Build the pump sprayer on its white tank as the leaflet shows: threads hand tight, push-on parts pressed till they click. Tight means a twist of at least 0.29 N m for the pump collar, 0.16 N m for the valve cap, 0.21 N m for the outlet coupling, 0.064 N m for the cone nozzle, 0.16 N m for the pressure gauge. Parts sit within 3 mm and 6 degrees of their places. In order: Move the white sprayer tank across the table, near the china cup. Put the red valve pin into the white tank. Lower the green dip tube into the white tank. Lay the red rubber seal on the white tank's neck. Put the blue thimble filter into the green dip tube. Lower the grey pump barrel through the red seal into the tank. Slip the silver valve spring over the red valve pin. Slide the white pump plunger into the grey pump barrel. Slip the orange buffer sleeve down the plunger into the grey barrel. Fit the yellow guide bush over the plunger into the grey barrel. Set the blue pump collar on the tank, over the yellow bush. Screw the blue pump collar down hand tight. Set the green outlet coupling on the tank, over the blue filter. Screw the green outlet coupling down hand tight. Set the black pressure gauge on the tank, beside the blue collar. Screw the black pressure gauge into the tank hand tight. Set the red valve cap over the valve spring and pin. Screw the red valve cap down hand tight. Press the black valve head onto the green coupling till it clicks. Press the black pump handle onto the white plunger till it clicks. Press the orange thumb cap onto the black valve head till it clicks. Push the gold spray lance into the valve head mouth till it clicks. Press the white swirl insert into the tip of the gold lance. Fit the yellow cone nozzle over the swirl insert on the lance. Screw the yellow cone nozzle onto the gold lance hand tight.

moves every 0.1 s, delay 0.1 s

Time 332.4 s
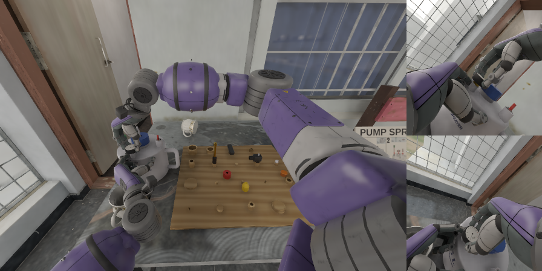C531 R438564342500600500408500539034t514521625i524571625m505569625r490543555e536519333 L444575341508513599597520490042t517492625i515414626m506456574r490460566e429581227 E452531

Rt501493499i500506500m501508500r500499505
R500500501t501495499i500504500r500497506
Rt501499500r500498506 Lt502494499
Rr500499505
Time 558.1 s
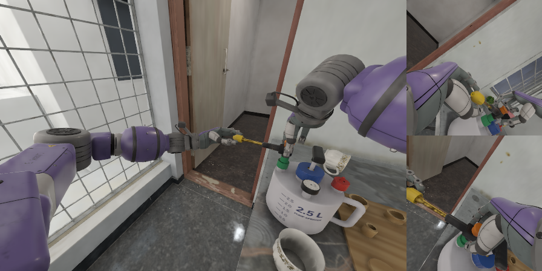C528 R561555334500600500551501586035t515522624i524573625m506572625r490540566e581516244 L528558355586497448448501414029t515475624i524432626m506431625r490459566e417544316 E540528

L501499501t500501500i500502500m500502500
L500499500499500500500t501496499i499503499m500502499
L500499499502500499500t501489497i499506498m500504498r500500497
L501500500516500490500t501491498i499505499
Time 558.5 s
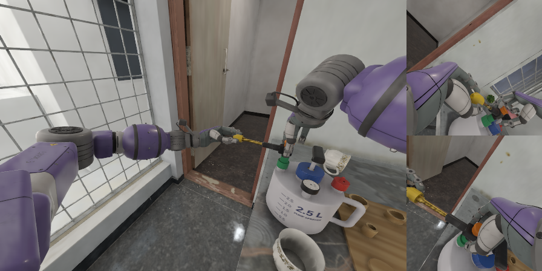C528 R561555334500600500551500586035t515522624i524573625m506572625r490540566e581516244 L529558356585498447447500415022t515473624i524437625m506436625r490459566e418543317 E540528

L501500500530500481500t501494499m500502500r500500497
L500500501538499476500t501493499i499505499r500500497e523526506
L501500501543498472500t500491498i499506498m500503499
L501499501546498470500t500489497i499507498r500500497
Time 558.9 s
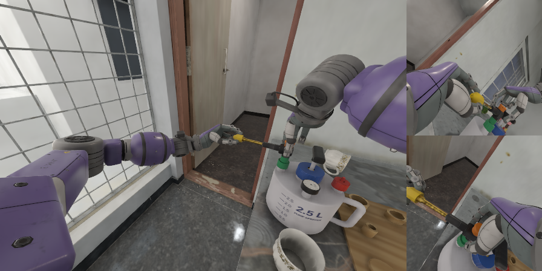C528 R561555334500600500551500586035t515522624i524573625m506572625r490540566e581516244 L529557356585498447453544424019t515471624i524438626m506438625r490459562e424551318 E540528

L501500501545499471500t501487496m499504498r500499497
L501501500540499475500t501485496i499508497m499505498
L501500500533499480500r500499497
L501500500528500482500t501485496i499510497m500506498
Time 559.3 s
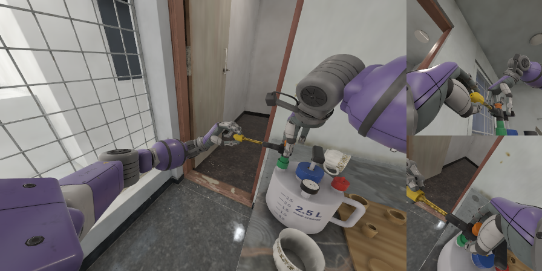C528 R561555334500600500551500586035t515522624i524573625m506572625r490540566e581516244 L529557356585498448484594471017t515470624i524438625m506438624r490459558e444562321 E540528

L501500500521500487500r500499498
L501500499511500493500
L501499499
Lt501487496i498508497m500505498
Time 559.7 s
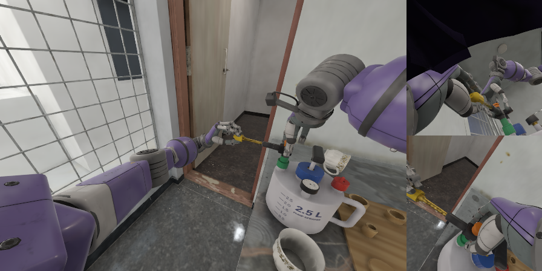C528 R561555334500600500551501586035t515522624i524573625m506572625r490540566e581516244 L529557356585498448504600501017t515470624i524438625m506438624r490457556e462562322 E540528

Lt501490497i498507498m500504498r500499500
Lt501491498i498506499m500503499
R501500501500501500500 Lt501496499i500503499m500501499
R501500502500502500500 Lt500499500i501500500m500499500r500501500
R501500502 Lt500501500i501499500
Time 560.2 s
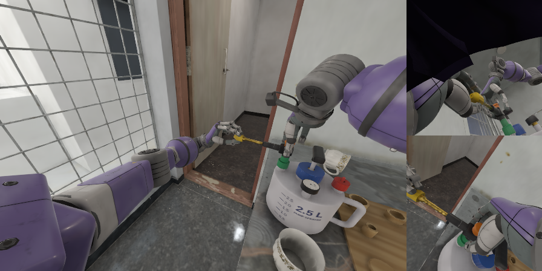C528 R561555334500600500551501586035t515522624i524573625m506572625r490540566e581516245 L529557356585498447504600502018t514471624i524438626m506438624r490456556e463562322 E540528

R500500501500501499500 Lt500501500i500498500m500498500
L500500500t500502500i500498500m500498500
L500500500499500501500t500503500i500496500m500496500
L500500500492500505500t500504500i500494500m500495501r500501504
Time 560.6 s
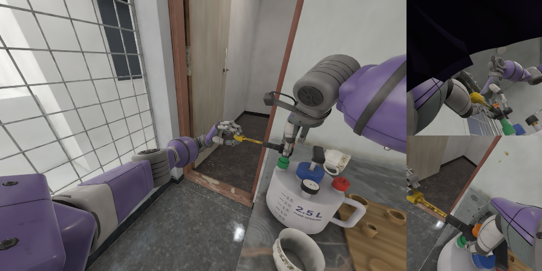C528 R561555335500600500553500585035t515522624i524573625m506572625r490540566e580516245 L529557356585498447504600502022t514473624i525436626m506436624r490458556e463562322 E540528

L499501501481501512500i499495500r500502506
L499501501474501516500t501501500r500502507
L499501500472500517500m500499500r500501506e451493497
R501500500 L499501499470500519500m500499500
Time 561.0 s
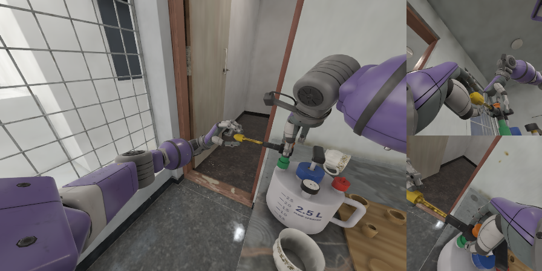C528 R561555335500600500553500585035t515522624i524573625m506572625r490540566e580516245 L530557356585498447485595473031t515476624i524430626m506431625r490460563e444562321 E540528

L499501500470500519500
L499501500470500519500r500500501
L499501500469501519500
L499501500469501519500
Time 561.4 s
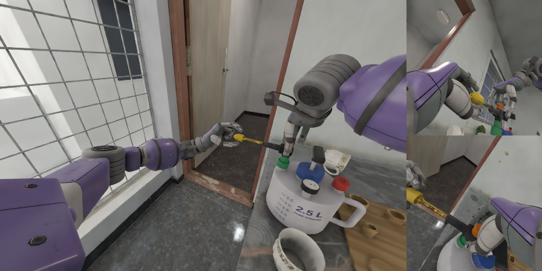C528 R561555335500600500553500585035t515522624i524573625m506572625r490540566e580515245 L529557356585498447464571440031t515476624i524430626m506430625r490460565e431557320 E540528

L499500499470500519500
L499500499471500519500
L499500499471501519500
L499500500478501514500
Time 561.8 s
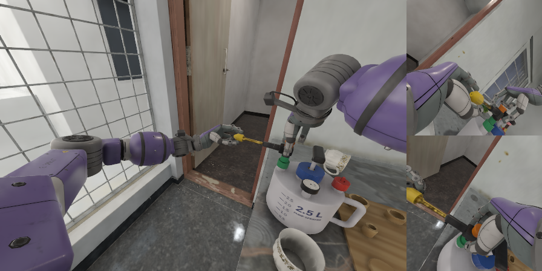C528 R561555335500600500553500585035t515522624i524573625m506572625r490540566e580516245 L529558356585497447449524417031t515476624i524430626m506430625r490460566e421548317 E540528

L499499500490500507500
hold
L500500500
L500500500500500500500
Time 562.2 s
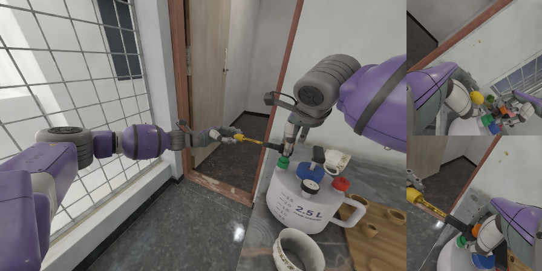C528 R561555335500600500553500585035t515522624i524573625m506572625r490540566e580515245 L529557355585498447447501415031t515476624i524430626m506430625r490460566e418543317 E540528

hold
Le501504500
Le499509498
R500500500 Le499512497
Le499512497
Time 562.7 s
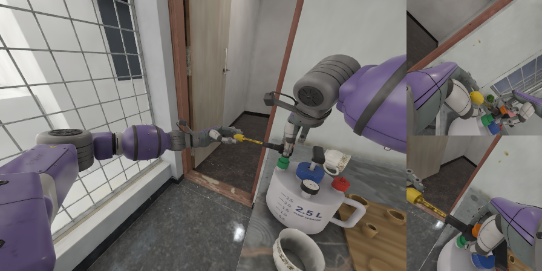C528 R561555335500600500553500585035t515522624i524573625m506572625r490540566e580516245 L529558355585498447447501415031t515476624i524430626m506430625r490460566e418545316 E540528

Le499511497
Le500513497
Le500512497
Le501512497
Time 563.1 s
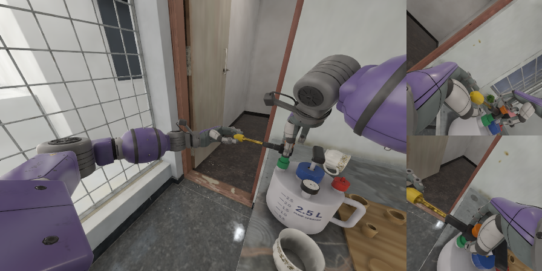C528 R561555335500600500553500585035t515522624i524573625m506572625r490540566e580516245 L529558355585498447447500415031t515476624i524430626m506430625r490460566e417552315 E540528

L501500501t500498500i500504500m500503500e501511497
L502500503500501500500t500496500i500506500m500505500e505507501
L504500504501503500500t500496500i500506500m500505500
Lt500496500i500505500m500505500
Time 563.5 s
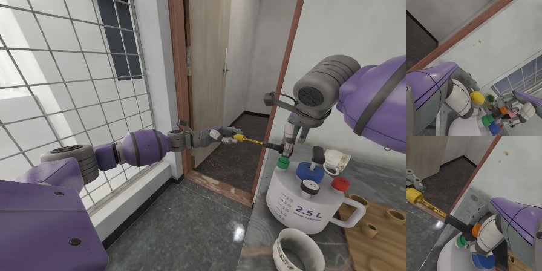C528 R561555335500600500553500585035t515522624i524573625m506572625r490540566e580516245 L529558356585498447447500415026t515474624i524433626m506433625r490460566e418555314 E540528

L501499501500501500500t500501500i500501500m500501500
Lt500495499i499503499m500502499r500500499
L500500500503500498500t501489497i499505498m500503498r500500497
L501500500518500488500t501494499i500503499m500502499
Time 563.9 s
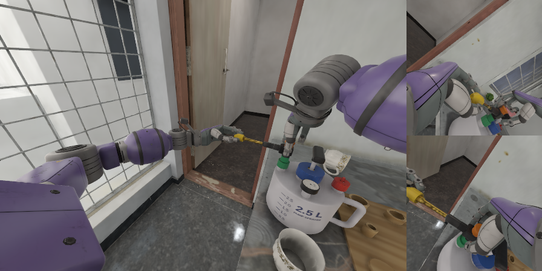C528 R561555335500600500553500585035t515522624i524573625m506572625r490540566e580516245 L530557357583498445445502417020t515472624i523437625m506437625r490460565e420556315 E540528

L501500500534499478500t501493499i500505499m500503500r500500497
L500500501542499472500t501492498i499506498m500503499r500500497
L500500501545499469500t500490497i499507498m500504498
L501500501544499470500t500488497i499507498m500505498r500499497
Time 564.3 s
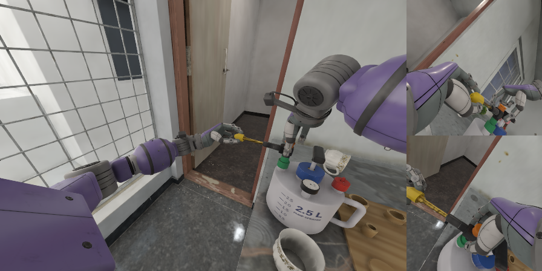C528 R561555335500600500553500585035t515522624i524573625m506572625r490540566e580516245 L530557357583499445456559432018t515471624i524438625m506438625r490460561e435574313 E540528

L501500501543499471500t501486496i499508498r500499497
L501500500531500479500t501485496m500506498
L501499499518500487500r500499498
L500499499512500492500t501484495i498510497m499507497r500499498
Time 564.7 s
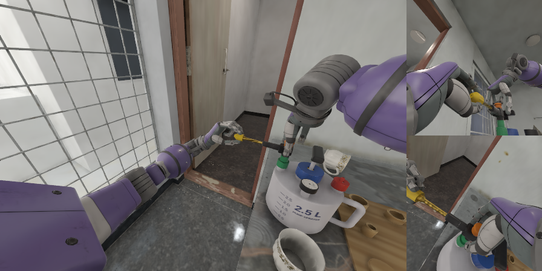C528 R561555335500600500553500585035t515522624i524573625m506572625r490540566e580516245 L530557357584498445485595474017t515470624i524438625m506438624r490459558e456574316 E540528

L501499500510500494500
L501500500510500493500t501489497i499507498m500505498r500499499
L501500500511501493500t501488497i499508498
L502500499510501494500t501486496i498509497m500506498
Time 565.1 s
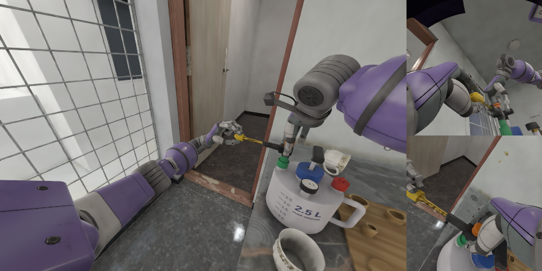C528 R561555335500600500553500585035t515522624i524573625m506572625r490540566e580516245 L530557357584498446495599488017t515470624i524438625m506439624r490458556e462571318 E540528

L501499497509501494500t501484496
L499499498507500496500t501485496e525475505
hold
L500498500501500500500t501486496i499508498m500505498
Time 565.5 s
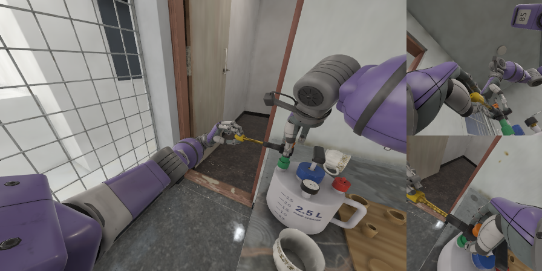C528 R561555335500600500553500585035t515522624i524573625m506572625r490540566e580516245 L530557357584498445503600501017t515470624i523438625m506439625r490457556e474561321 E540528

Lt500490497i499506498m500503499
Lt500491498
Lt500492498i499505498
Lt500495499i500503499m500502499
